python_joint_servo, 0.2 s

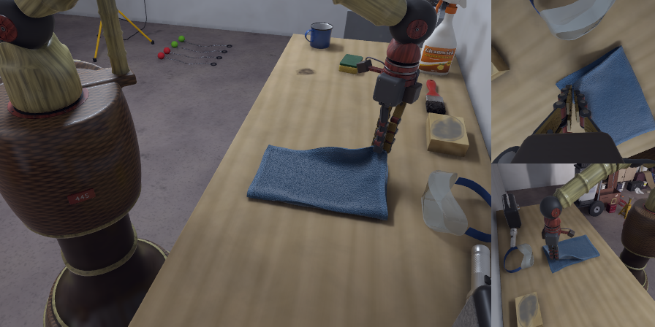R joints -54 54 15 47 0 64 37, 502 646 84, 0 -1 -100, 29 -96 1, 4. Torso joints 258. Camera 994 30 598, -69 37 -62, 48 88 -1
arm.servo_j([-0.942, 0.936, 0.270, 0.822, -0.007, 1.111, 0.647])
arm.gripper.move(0.004)
torso.move(0.258)

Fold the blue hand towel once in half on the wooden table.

arm.servo_j([-0.963, 1.015, 0.257, 0.765, -0.005, 1.096, 0.703])
arm.gripper.move(0.000)
